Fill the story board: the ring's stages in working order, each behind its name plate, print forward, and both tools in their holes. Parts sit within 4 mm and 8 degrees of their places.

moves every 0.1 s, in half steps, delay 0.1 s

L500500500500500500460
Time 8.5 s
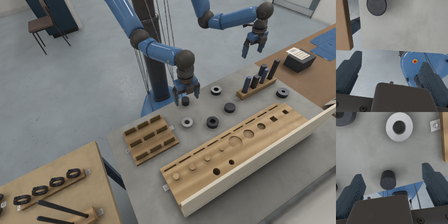C552 R505662391500600500408500461094e452612451 L601662472500600500408500461094e540627517

R492490503498500499500 L493494492498502499460
R480474506496500498500 L484484477495504496460
R457464513493500497500 L469478457490508489460
R431458521487500494500 L451478434482514485460
R411460526484500493500 L437480421477516483460
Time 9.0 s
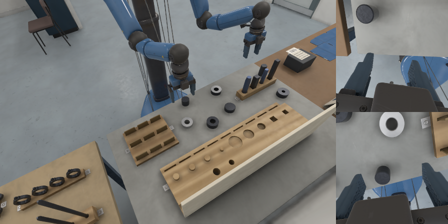C552 R498656393502600495408500461094e448616454 L597659464506600494406503465054e537628516

R404464527481500494500 L431484420475518482469
R403468529481500494500 L428486426474520484500
R404470531481500494500 L425488428475520487500
R404472531481500494500 L421490433475522488500
R403476529481500494500 L415490440474524490500
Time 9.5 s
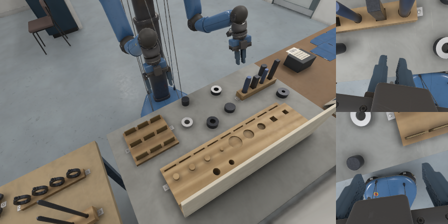C552 R470645402511596476408500461094e426630473 L574654441517593467402512483018e523632521

R402478528482500492500 L409490450475526493500
R401478530482500492500 L401492462477528496500
R403482530481500494500 L395494474481528498500
R408486528481500494500 L394494491485528500500
R426494523485502495500 L395496509490530502500
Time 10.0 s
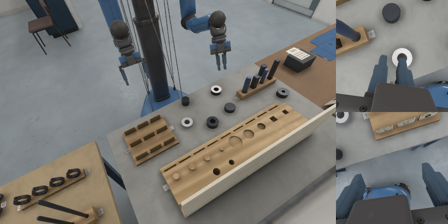C552 R443640410518589459408501460094e412634496 L547652432510584446401515506018e514634532

R449502516488502497500 L397500523494530504500
R474504508 L402502537500528504500
R490504502 L405502549504526506500
L411504561508524506500
R501500498500500500500 L416504569513524506500
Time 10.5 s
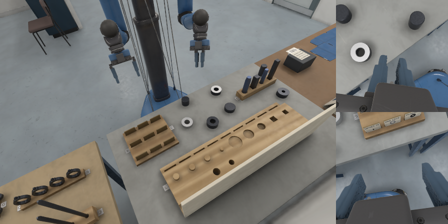C552 R435641412519587454408500461094e411634504 L522652442494583445405512529018e510634544

L421506576515522507500
L426508581515520507500
L431508583515518505500
L438510584516518503500
L451512570513514501500
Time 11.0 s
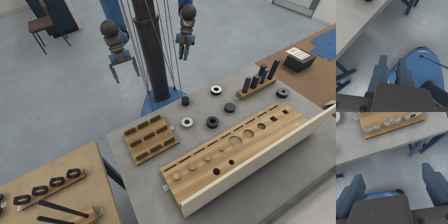C552 R435641412519587454408500461094e411634504 L499654465480590460413503549018e512630563

R500500500 L470512548509508500500
L484508526506504501500
L493504510
L499502502
hold
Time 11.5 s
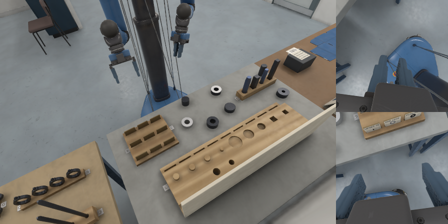C552 R435641412519587454408500461094e411634504 L495656472478591465415500553018e515629568

hold
B502499499
B506496497
B512491494
B518486490
B524482487
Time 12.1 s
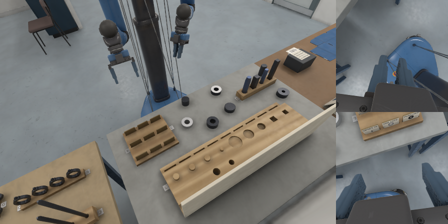C552 R434640410519586453407500462094e410634502 L494656470478591465415500553018e515629564

B529479485
B533476483
B535473481
B538471480
B540470479
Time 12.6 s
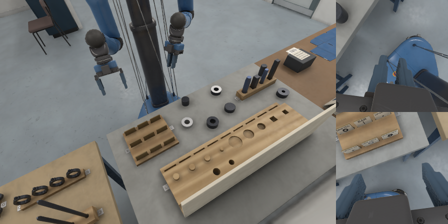C552 R419641388516587453405500469094e401634480 L483656444476591467419500559018e510629534

B540470478
B540470478
B540470479
B539471480
B535473481
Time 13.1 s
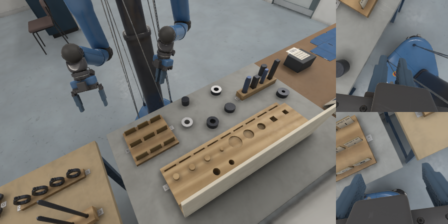C552 R400641364512587452403500476094e389634458 L468656414473591469425500566018e502629503

B532476483
B528480485
B523483488
B518487490
B512491493
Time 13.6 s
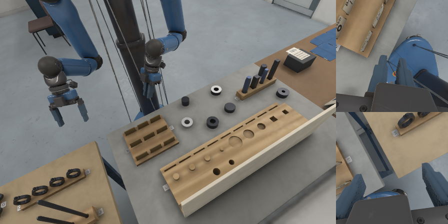C552 R385641349509587451402500482094e382634446 L456656396472591471428500570018e497629485

B506496496
hold
hold
hold
hold
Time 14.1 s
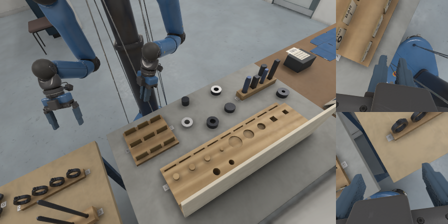C552 R382641347509587451401500483094e380634443 L454656392471591471429500571018e496629480

hold
hold
hold
hold
hold
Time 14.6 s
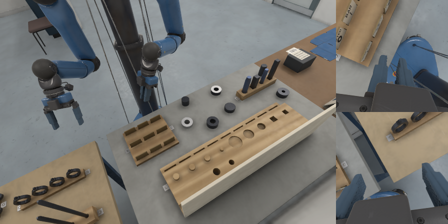C552 R382641347508587451401500483094e380634443 L454656392471591471429500571018e496629480

L503504484504504495500
L503510460509508491500
L504520434514512484500
L508530416518516480500
L509536407519518478500
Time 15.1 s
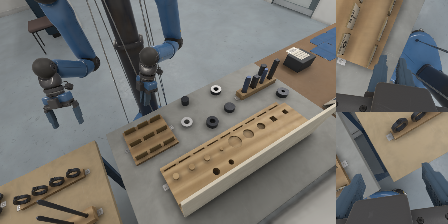C552 R382640347508587451401500483094e380634443 L455660381478596480435500576018e488634460

L510540410518520475500
L510542415516518474500
L510542421514516478500
L508536444509512484500
L506528468504506491500
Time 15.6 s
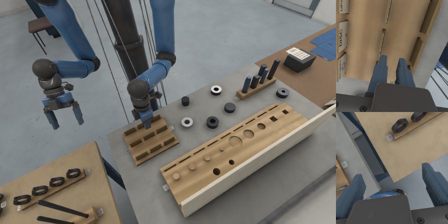C552 R382641347508587451401500483094e380634443 L458671358497600499448499586018e480632432

L502516486500504496500
hold
L499500502
hold
L500502500
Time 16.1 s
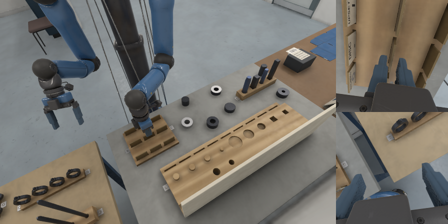C552 R382641347508587451401500483094e380634443 L458674355500600500451500587018e480631430

L498512499500498500500
L498524499500498500491
L497528501
L499524502
L499514502
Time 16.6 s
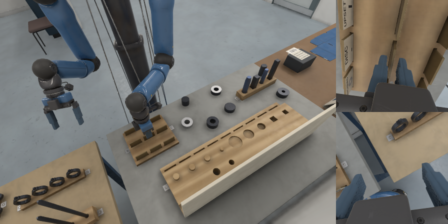C552 R382641347508587451401500483094e380634443 L458679355500600500450500587018e480632431

L500504500
hold
L500500500500500500492
hold
L502496501
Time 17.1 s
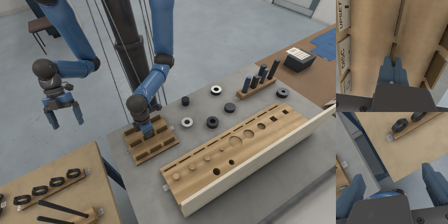C552 R382641347508587451401500483094e380634443 L458680355500600500450500587003e480632431

L502480501
L507464499
L532456493497500501500
L560456488495500502500
L585462488493500501500
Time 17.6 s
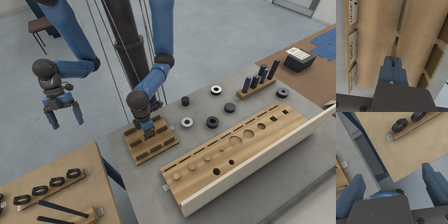C552 R382641347508587451401500483094e380634443 L461674354499600499450501587003e480632431

L599470486490500498500
L605476486490500498500
L606478489491500496500
L606482493492500494500
L607484496492500494500
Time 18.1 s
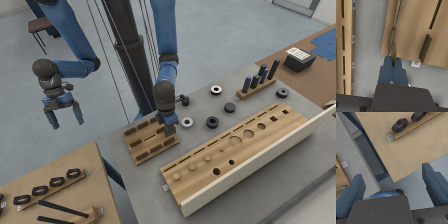C552 R383641347508587451401500483094e380634443 L490665351500599490450509586003e487632432

L608488499494498495500
L608488503496498494500
L609490508496500494500
L610492510497500492500
L607492516499500493500
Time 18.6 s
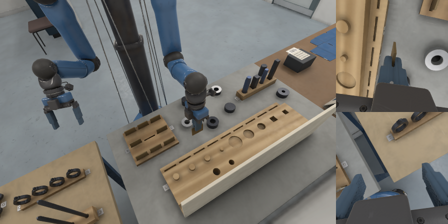C552 R382641347508587451401500483094e380634443 L518662351504599485450515585003e492632431

L605494519501500494500
L606496522502498495500
L607496527502498495500
L605496530504500495500
L603500534505500498500
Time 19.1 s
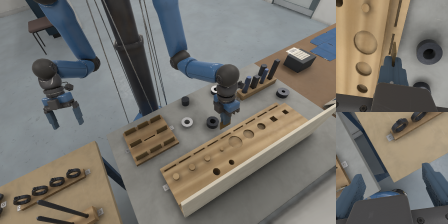C552 R382641347509587451401500483094e380634443 L550661358509599486450517585003e503629428

L600502537505500498500
L600502541505500498500
L598504545506500501500
L595506548507500503500
L593510551507498503500
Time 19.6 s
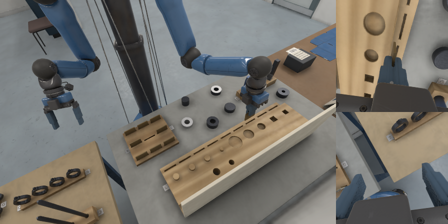C552 R382641347509587451401500483094e380634443 L576661368509599491451512586003e514626425

L592512553507498503500
L589516556506500505500
L586522557506500505500
L578532555506500507500
L569538551506500507500
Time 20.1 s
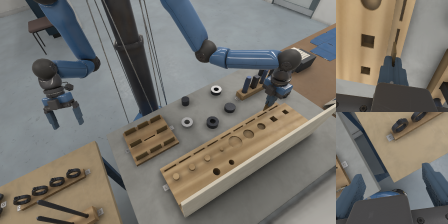C552 R383641347509587451401500483094e380634443 L603667385503600498450503586003e534616425

L546540534
L521534516502500501500
L505520504
hold
hold
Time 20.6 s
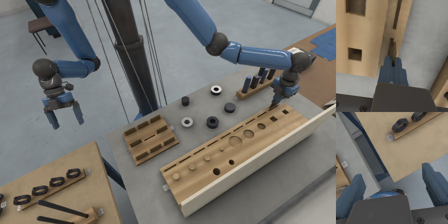C552 R383641347508587451401500483094e380634443 L612675391500600500450500586003e540611425

hold
L502504495
L504510491
L501514494498502499500
L499516497
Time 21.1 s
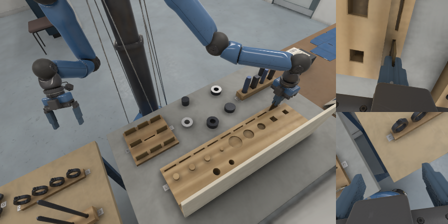C552 R382641347508587451401500483094e380634443 L612676390500600500450500586003e541610425

L497516501500500500500
L500520500
hold
hold
L500500500
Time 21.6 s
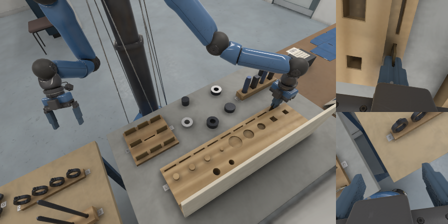C552 R382641347508587451401500483094e379634443 L612680390500600500450500587003e541610425

hold
L500500500500500500510
L500500500500500500506
hold
hold
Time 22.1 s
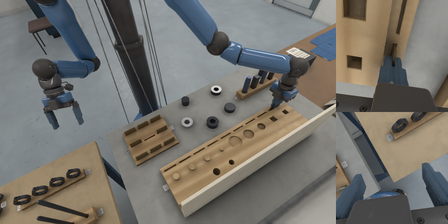C552 R382641347508587451401500483094e380634443 L612680390500600500450500587003e541610424

hold
hold
L500496500
L498482499
L492468499
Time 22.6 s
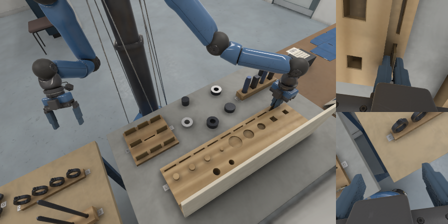C552 R383641347508587451401500483094e380634443 L612679390500600500450500587008e540611425

L466466489
L438472476500500500510
L414478467
L400482463
L397488462
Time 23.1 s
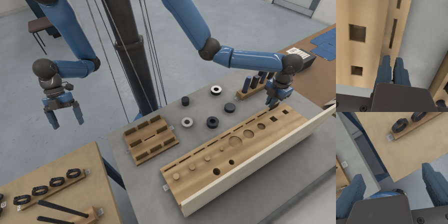C552 R383641347508587451401500483094e380634443 L600672385500600500450501587008e530618425

L397490462
L397492462
L397494462
L395494461
L395496461
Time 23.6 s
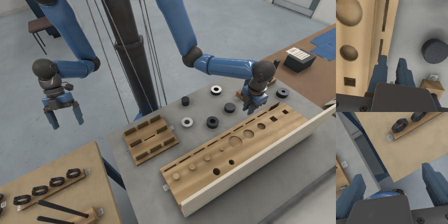C552 R383641347508587451401500483094e379634443 L571669375501600500450501587018e513626427

L397496462
L397496460
L397498460
L397498462
L397498462
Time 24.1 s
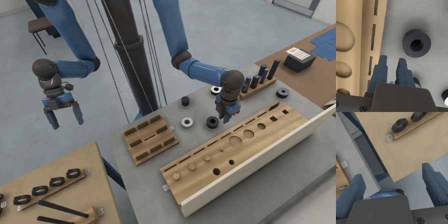C552 R382641347508587451401500483094e380634443 L540668362501600500450500587018e498630428

L397500462
L399500461
L397500460
L397500460
L397500460
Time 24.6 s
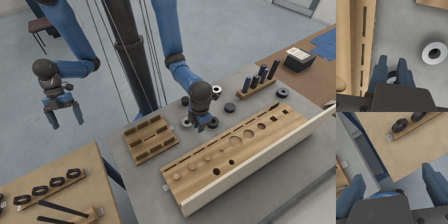C552 R382641347508587451401500483094e380634443 L514668353501600500450500587018e492630427

L397502462
L397502462
L397502460
L397506460
L399506461
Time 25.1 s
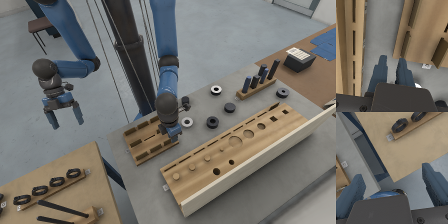C552 R382641347508587451401500483094e380634443 L485668342501600500450500587018e485628420

L399508461
L401512462
L406514466
L432518476
L459518484
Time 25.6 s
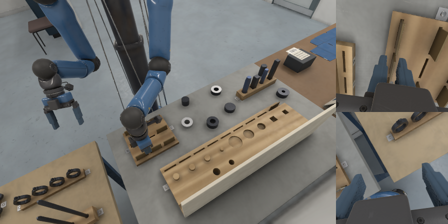C552 R382641347508587451401500483094e380634443 L457671331501600500450500587018e475623409

L484512493
L496502498
hold
hold
L501512503
